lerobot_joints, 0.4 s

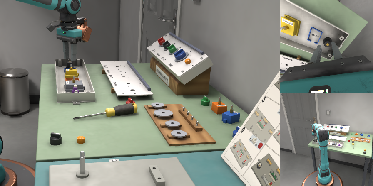R joints -57 -15 120 -1 73 -1, 304 371 55, 2 2 -100, -85 53 -1, 34. Base. Camera 774 -1249 448, -10 95 -31, 99 11 4
{"j1.pos": -57.0, "j2.pos": -14.7, "j3.pos": 119.6, "j4.pos": -0.6, "j5.pos": 73.4, "j6.pos": -0.8, "grip.pos": 31, "forward.pos": 0.0, "left.pos": 0.0, "turn_left.pos": 0.0}

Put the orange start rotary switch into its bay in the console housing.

{"j1.pos": -43.7, "j2.pos": -19.2, "j3.pos": 119.9, "j4.pos": 2.1, "j5.pos": 76.9, "j6.pos": -23.5, "grip.pos": 45, "forward.pos": 0.1, "left.pos": 0.2, "turn_left.pos": 0.0}
